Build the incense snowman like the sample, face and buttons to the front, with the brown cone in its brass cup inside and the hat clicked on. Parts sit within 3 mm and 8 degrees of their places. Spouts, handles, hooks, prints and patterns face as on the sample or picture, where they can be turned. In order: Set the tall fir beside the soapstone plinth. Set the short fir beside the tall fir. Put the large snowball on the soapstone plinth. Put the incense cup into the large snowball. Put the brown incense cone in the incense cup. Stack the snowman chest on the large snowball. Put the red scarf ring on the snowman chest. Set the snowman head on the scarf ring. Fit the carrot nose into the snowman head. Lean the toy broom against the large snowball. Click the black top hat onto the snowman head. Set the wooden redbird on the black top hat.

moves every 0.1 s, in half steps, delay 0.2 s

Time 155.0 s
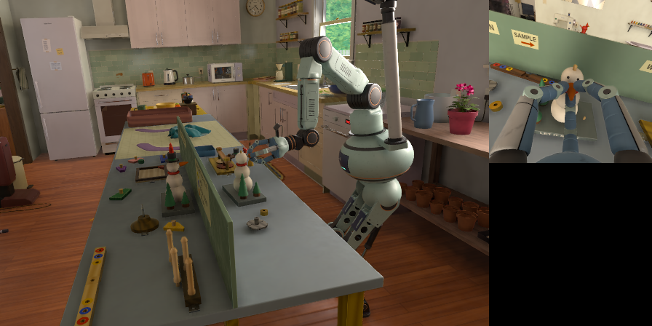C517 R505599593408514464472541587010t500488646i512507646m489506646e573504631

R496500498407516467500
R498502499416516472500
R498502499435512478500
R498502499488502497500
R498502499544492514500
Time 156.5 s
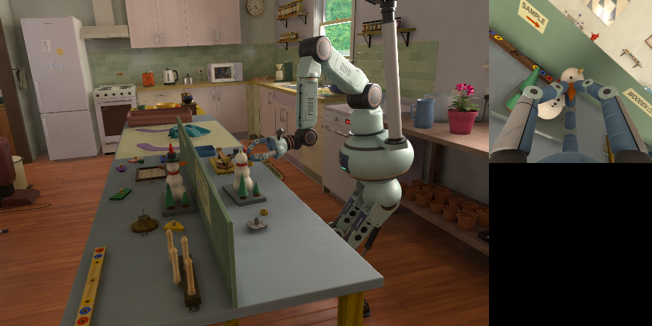C517 R504599592409517462460490591009t500488646i512507646m489506646e573504632

R498500499514496504500
R498500499462508487500
R498500499431514477500
R500500500419514471500
R500502500415516469500
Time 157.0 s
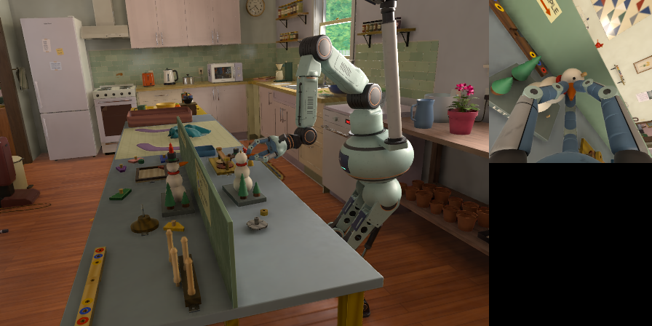C517 R504599592409519462458459581009t500488646i512507646m489506646e574503633

R500502500416516472500
R503500499423514475500
R502500501436512477500
R500500500462508487500
Rt499507497i489496494m510494494
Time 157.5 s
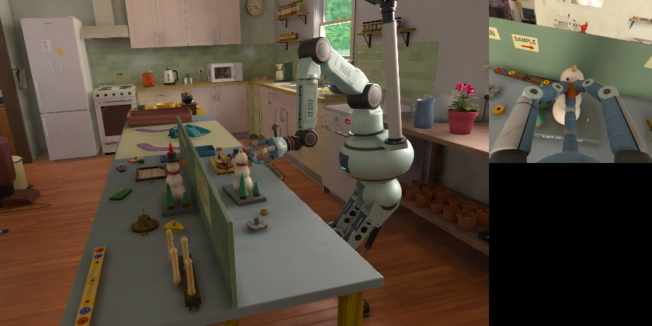C517 R504599592409514462472544585009t500488646i512507646m489506646e572505632

hold
hold
R502500501t500504498i495498497m505497497
Rt500501500i501500500m501500500
R502500501t500498500i502501500m499501500
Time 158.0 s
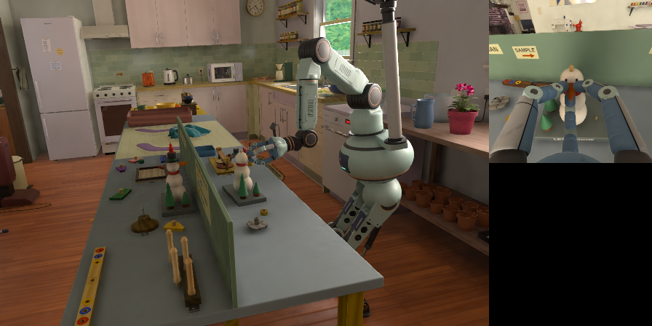C517 R504599592408514463475554581010t500488646i511507646m489506646e572506632

R504500502t500496500i504502500m497502500
R516496508t500493499i505503500m495503499
R530492516499500497500t500494500m495503500
R544486534500502491500i502501500
R548480553501506483500t500499500m500501500
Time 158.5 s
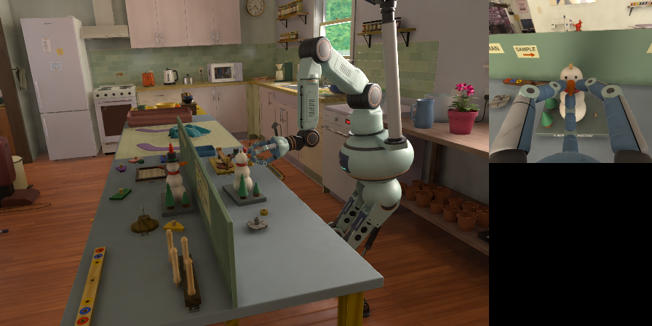C517 R507599594408514463476554581019t500483646i516510646m485508646e573505632

R538476575504508473500t500504499i496497498m505498498
R523474592504510462500t500501500i498499500m502500500
R505472606506514454500t500502499i498498499m503498499
R491474613507516448500t500499501i500500501m499501501
R482480613506516445500t500502499i499499499m502499499
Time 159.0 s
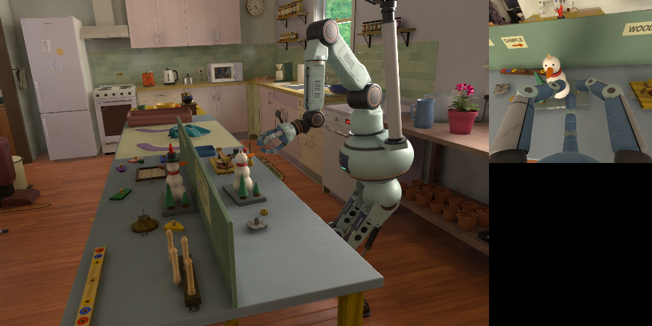C517 R516593613412537470495555583019t500483646i515509645m485509645e583488644

R480484614508518446500t500505498i495497497m506497497
R480492603509516449500t500499501i502501501m498501501
R483500592506514454500t500501500i499499500m501499500
R481506593506514454500t500502499i496498499m504498499
R478512603506514450500t500498501i501501502m498501502
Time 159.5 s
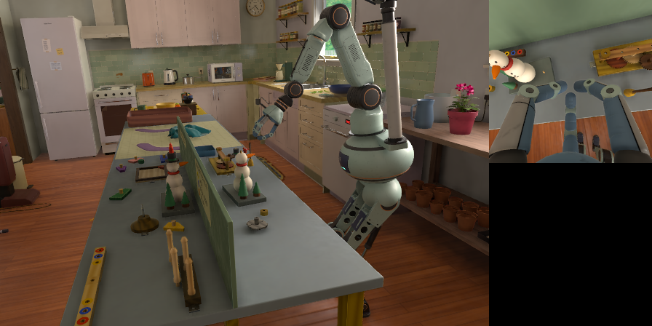C517 R511590643436576484531544584015t500484645i514508645m488508645e600472666

R477520615505516447500m497502502
R478528618508516446500
R479532610509516449500
R480534594508514455500
R486532573505510465500m499500500
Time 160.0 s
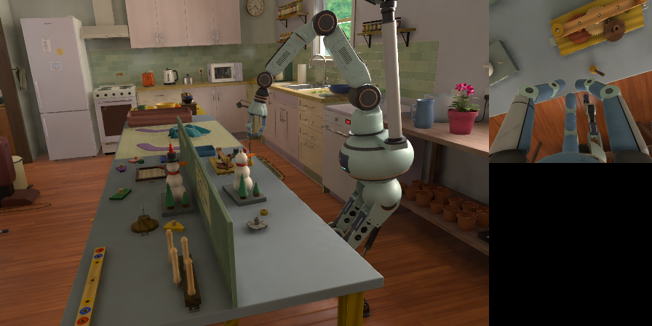C517 R506595672477597495557518580019t500482647i515509647m485509647e590477673

R493528543503506479500
R497522521502504490500
hold
hold
hold
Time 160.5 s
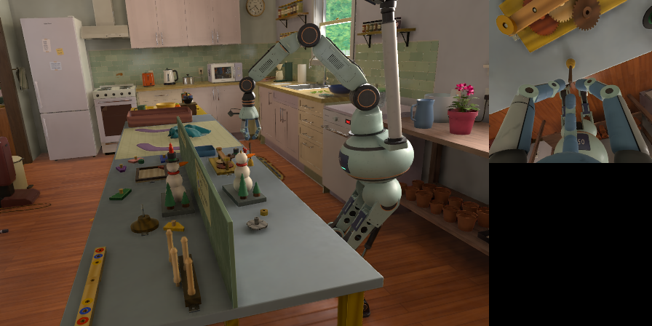C517 R504603686499600499565501576020t500482647i515509647m484509647e575489679

hold
R500514500
R500528500
R500544500
R500552500
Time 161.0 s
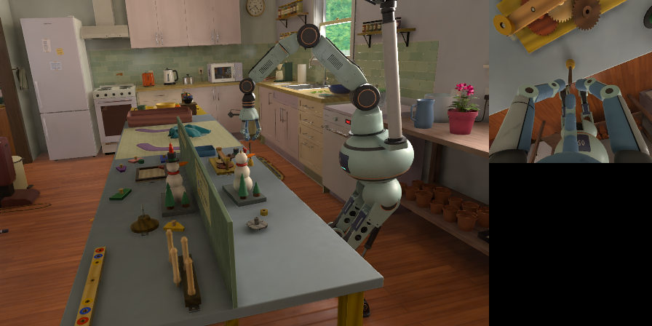C517 R504604686499600499565501576020t500482647i515509647m484509647e574489679

R501556498
R501552498
R500542500
R500526500
R500512500
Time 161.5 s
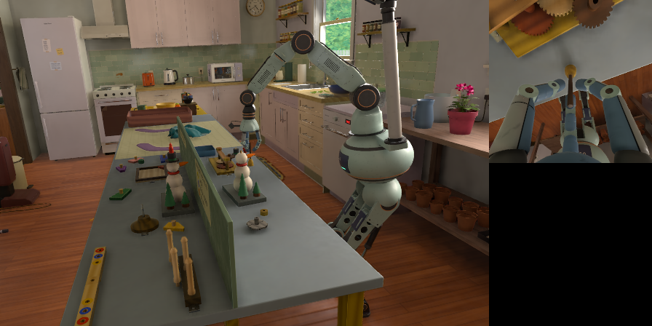C517 R504618686499600499565501576020t500482647i515509647m484509647e568496680

hold
R500500500
Rt500505500i495497500m505497500
hold
Rt500505500i495497500
Rt500505500i495497500m505497500
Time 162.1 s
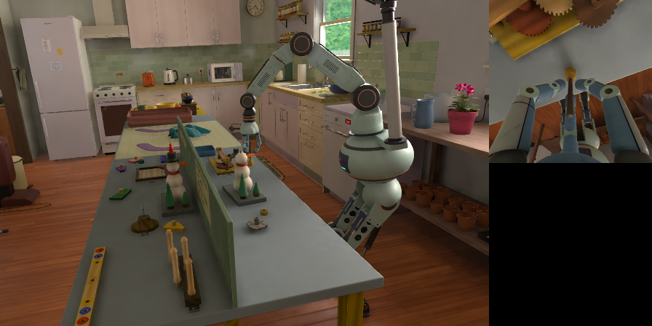C517 R504621686499600499565501576019t500483647i515509647m485509647e566497680

Rt500505500i495497500m505497500
Rt500505500i495497500m505497500
Rt500501500i497498499m502499499
Rt500504497i493496496m506497496
Rt500508495i489494492m510494493
Rt500510494i488493491m512493492
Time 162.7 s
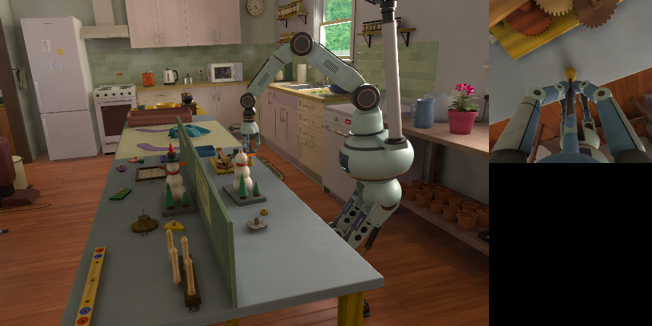C517 R504621686499600499565501576005t500490648i509505648m491505648e566497680

Rt500509495i488493492
hold
Rt500508496i489493493
hold
hold
R499482497
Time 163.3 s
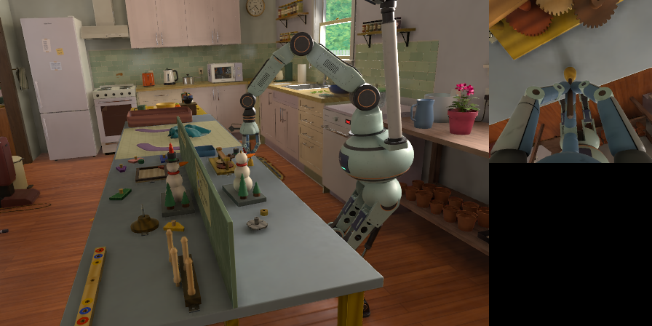C517 R504621686499600499565501576003t500490646i508504647m492504646e566497680

R498464490
R495452473
R493448453501498498500
R488454428
R484468406500498500500
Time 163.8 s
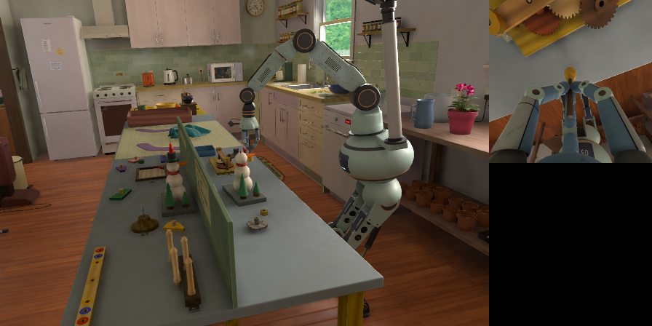C517 R503613682499600500565501576003t500490646i508504647m492504646e569494678

R480482391500498500500
R479492384
R480498382500498500500
R481500381498496499500
R479502380
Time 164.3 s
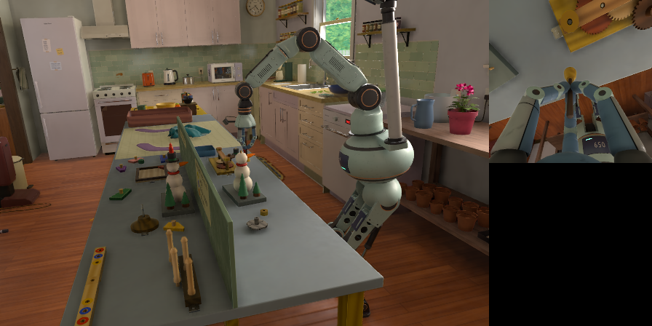C517 R499606654500600500564500577003t500490646i508504647m492504646e570494667

R480504382500498500500
R480504382
R480506387499498502500
R482510401497496501500
R487512419
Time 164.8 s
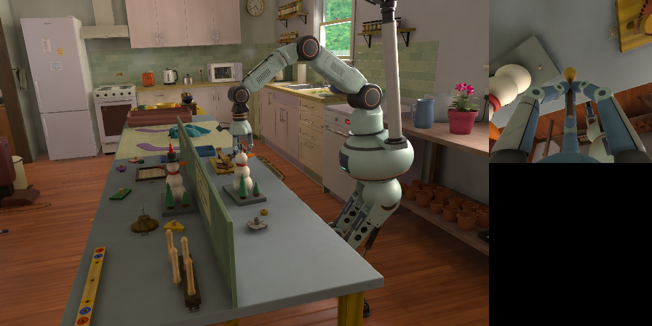C517 R494607621500600501562499579003t500490646i508504647m492504646e566502651

R491514449
R495516473
R498510490
R499504497
hold
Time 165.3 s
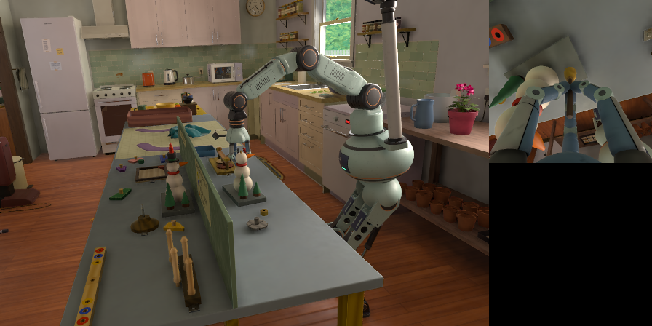C517 R491610606500600500560500580003t500490646i508504647m492504646e563512641

R500500500
hold
R500504500
R498508499
R498512499
R498512499499500502500
R500510500
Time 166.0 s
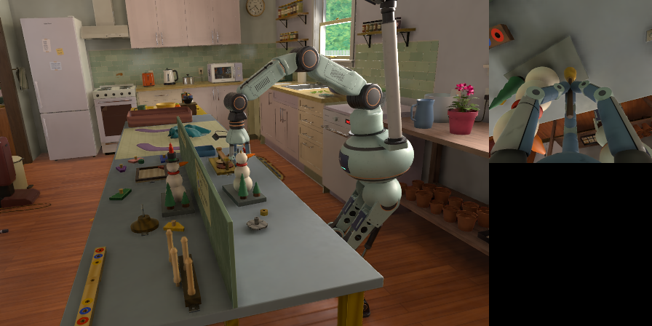C517 R491612605500600500560500580003t500490646i508504647m492504646e562513641

R500508500
R500510500
R500510500
R500510500
R500510500
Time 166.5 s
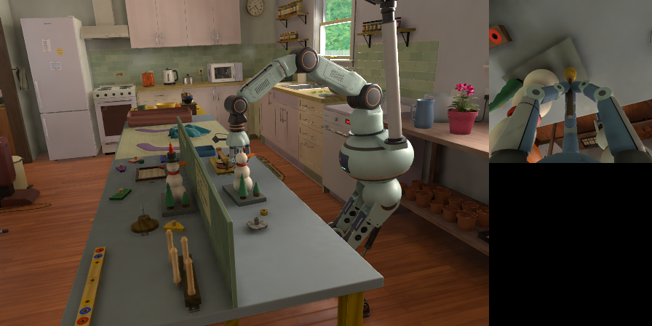C517 R491614605499600499560501580003t500490646i508504647m492504646e562514641

R500510500
R500508500
Rt500509496i489494494m510493494
hold
hold
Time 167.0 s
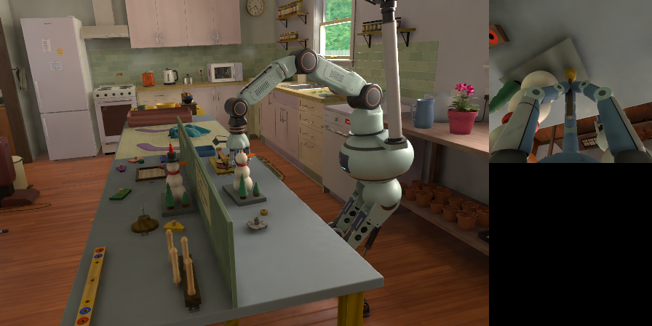C517 R491616605499600499560501580003t500490646i508504646m492504646e561515640

R500504500t500511494i486492492m513492492
R500502500
Rt500504498i495497497m505497497
R500502500t500499500i501501500m499501500
Rt500496500i503502500m497502500
Rt500495500i505503500m496502500
Rt500493500i507504500m494503500
Rt500496500i505503500m496503500
hold
R500496500m499501500
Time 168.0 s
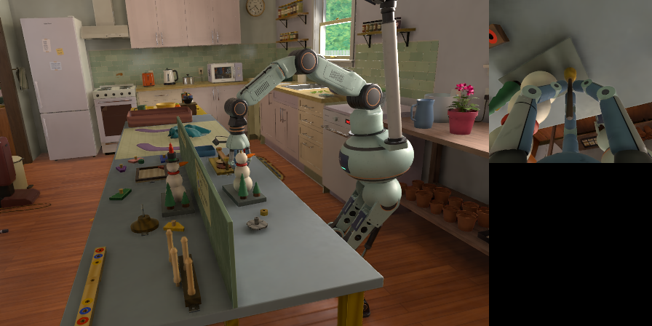C517 R491617605499600499560501580013t500485646i512507647m488507646e561515640

R500480500
R500460500
R501438498i499500500
R500422500
R500424504
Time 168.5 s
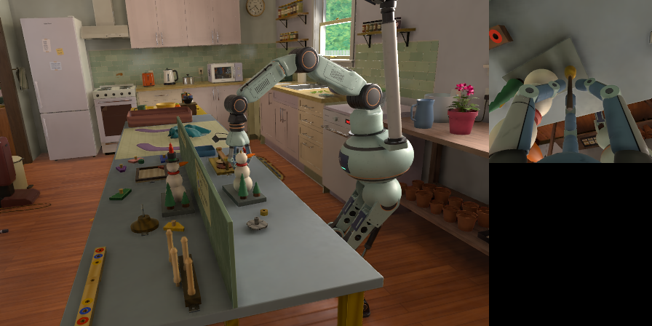C517 R491612605499600499560501580018t500483646i515509647m485509646e562513641

R500434509t500494500i506503500m494503500
R500460524t500488500i511506500m489506500
R498484546501502498500
R496504573
R496516598500504500500
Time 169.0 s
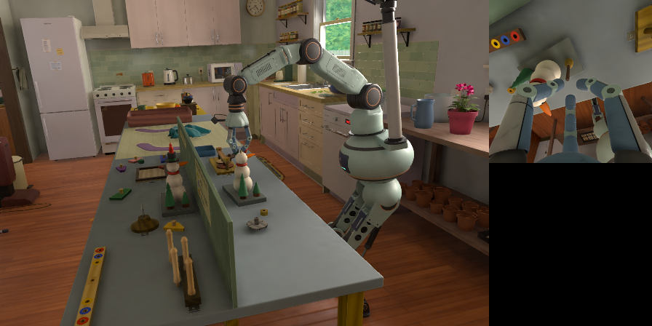C517 R491595607499600499560501580027t500478646i518511647m481511646e566505644

R497522614500504500500
R497524620500504500500
R496522622500504500500
R496522622500504500500
R496522622503506499500
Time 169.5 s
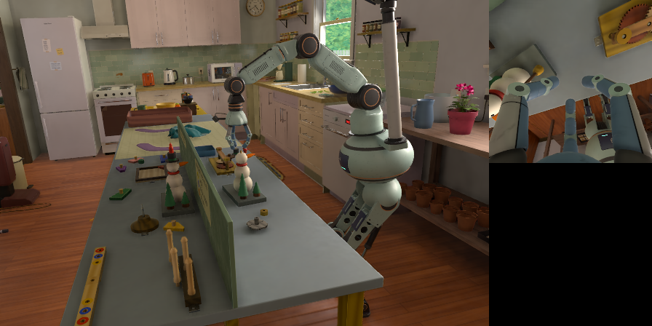C517 R490599634499600499563501578042t500471646i525515647m475515646e566500657

R495524624503506499500
R495524624
R497524624500504500500
R498524623500506500500
R496524622502504501500
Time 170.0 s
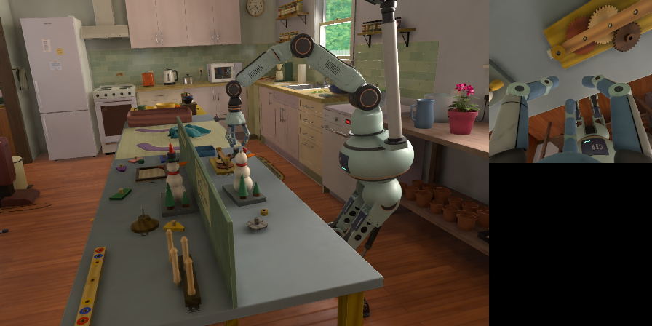C517 R488605668500600499566501575043t500471646i525515647m475515646e564500671

R496522622502504501500
R496522622502504501500
R495524624502504501500
R494524621500506500500
R494524621
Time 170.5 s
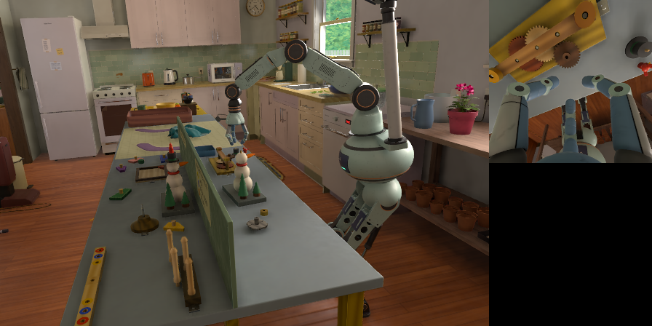C517 R486611702499600499570501572043t500471646i525515647m475515646e561506687

R497524620502504501500
R497522600502504501500
R497522576
R498524546503502499500
R499526522
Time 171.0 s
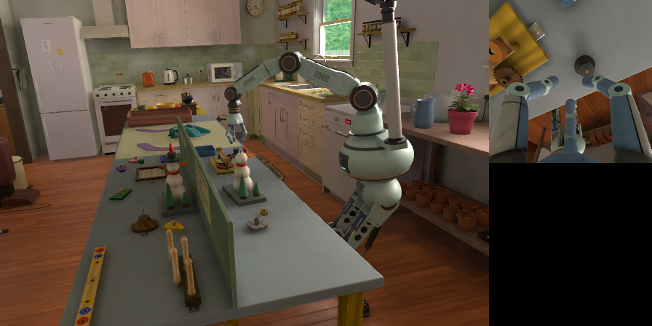C517 R485617732499600499572501569043t500471646i525515647m475515646e558519704

R499516506
hold
R500500500
hold
R498502499
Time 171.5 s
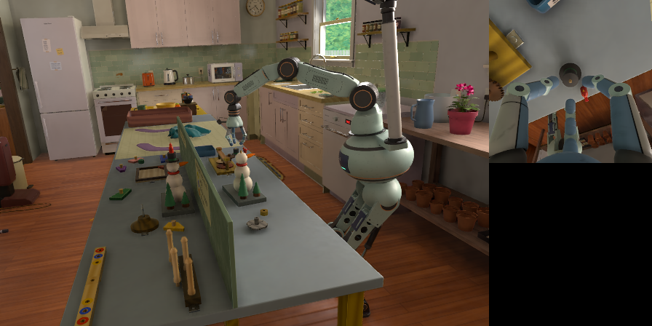C517 R484622741500600500573500568043t500471646i525515647m475515646e557524707

R500512500
R500526500
R500540500
R501548498i499499500m501500500
R500540500t500504499i494496498m506497498
R502526501t500501500i499499500m501500500
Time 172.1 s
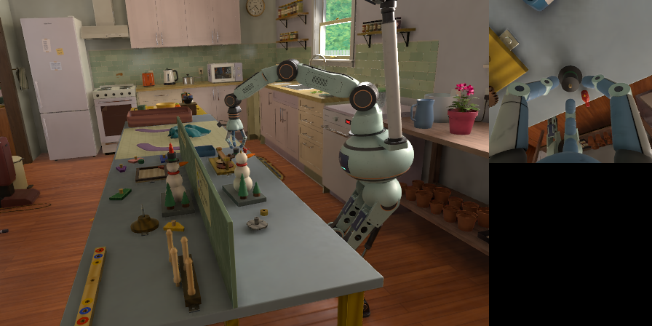C517 R484628741500600500573500568043t500471646i525515647m475515646e556528708

R502512501t500506499i493496498m507496498
Rt500500501i502501501m499501501
hold
Rt500509501i493496501m507496501
Rt500503499i496498499m503498499
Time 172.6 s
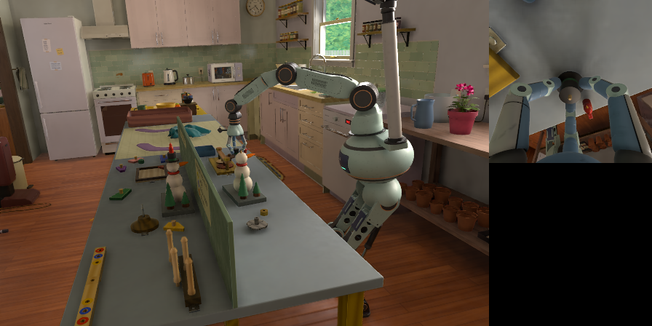C517 R485634741500600500573500568032t500475646i520512646m479512645e555531708

Rt500511495i485491493m514491494
Rt500505498i494497498m505497498
Rt500514495i484491493m515492493
Rt500522490i475486485m525486485
Rt500525487i471483480m529483481
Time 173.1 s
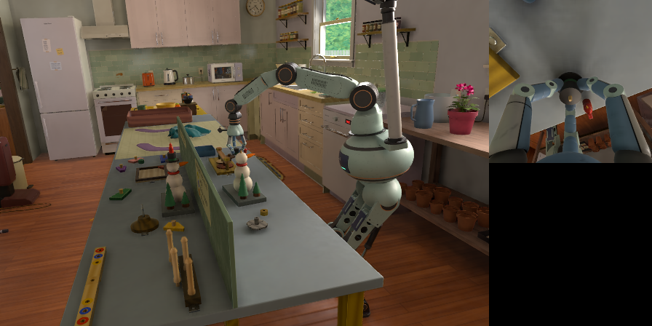C517 R485634741500600500573500568026t500479645i518510646m482510645e555531708

hold
hold
R499484497
R500464491
R502446477
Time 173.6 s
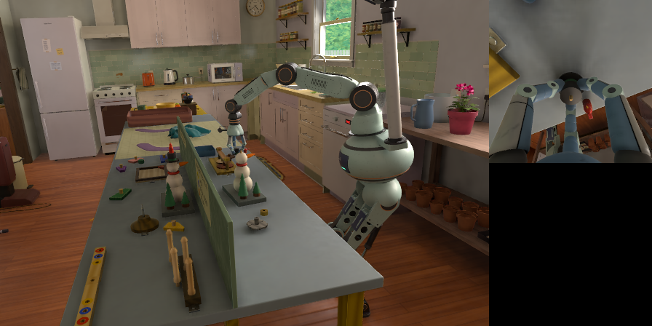C517 R485634741500600500573500568023t500481646i517510646m483510645e555531708

R503438457500498500500
R504438435500496500500
R505444418500496500500
R506454403500496500500
R505460392500494500500
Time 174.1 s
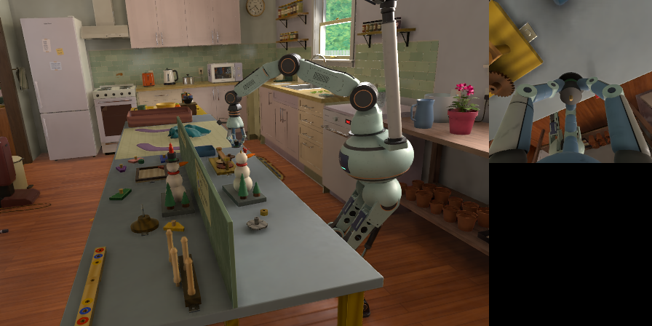C517 R485620732499600500572500569023t500481646i517510646m483510645e558518702

R505466385498494499500
R506468384498496499500
R508470384500494500500
R507472386500494500500
R506472384500494500500
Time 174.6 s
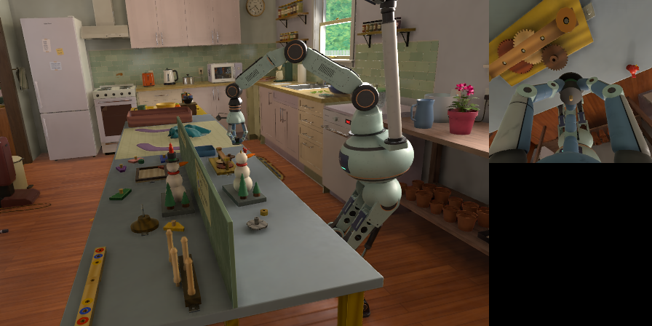C517 R487609702499600500569501573023t500481646i517510646m483510645e562504687

R506472384
R506470384497496501500
R505472385497494501500
R504472387500494500500
R505472385500494500500
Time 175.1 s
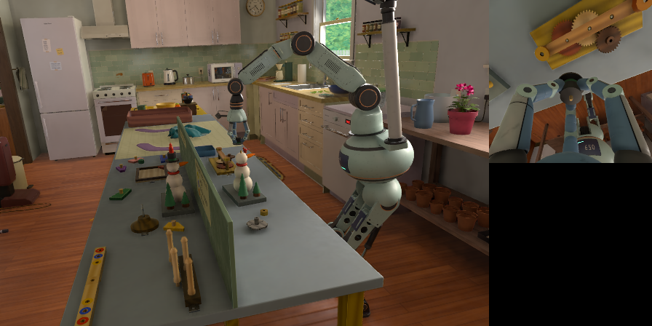C517 R489602670498600501565501576023t500481646i517510646m483510645e567497672

R506472384500494500500
R505472385500494500500
R505472385499494502500
R505472385497494501500
R505472385498494499500
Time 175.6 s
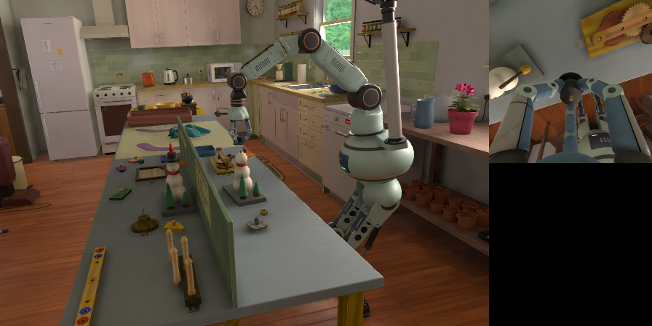C517 R491594642497600501561501579023t500481646i517510646m483510645e570495659

R505472385500496500500
R505474385499496502500
R506478388499494502500
R505486405
R503492422500496500500
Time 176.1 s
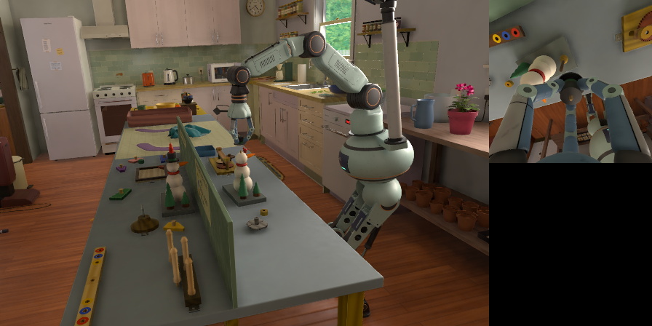C517 R493586607497600501556501583023t500481646i517510646m483510645e570500644

R502502453
R500508476t500523488i471483479m527483482
R500506491
hold
R500500500
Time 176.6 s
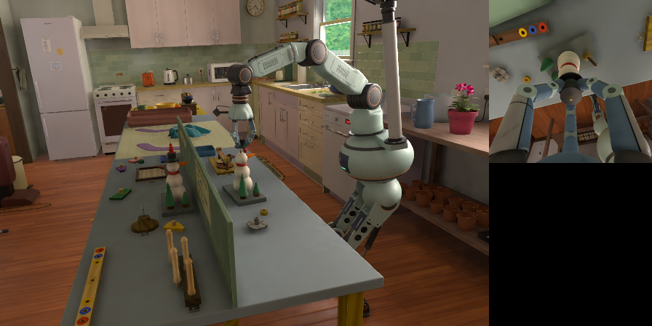C517 R495585589496600501554501584023t500481646i517510646m483510645e569507635

hold
R500502500
R500506500497500501500
R500508500
R499510502
R499512502
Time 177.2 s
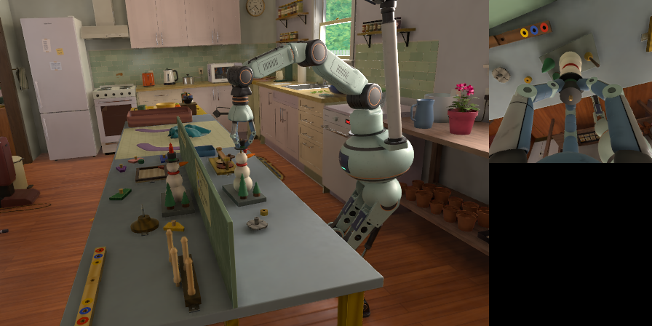C517 R495586589496600500554502584023t500481646i517510646m483510645e569507635

R500510500
R500508500
R500510500
R500510500
R500510500
